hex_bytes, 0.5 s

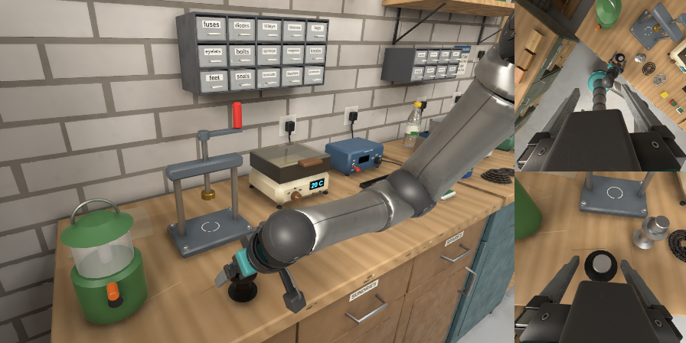R -33 408 457, -32 77 55, 86 -1 52, 80. L -57 -63 320, 0 100 0, 24 0 97, 80. Camera 461, 0 39 92, 100 0 0

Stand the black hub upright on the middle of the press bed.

7FC80087E800800800000800800800800800800000
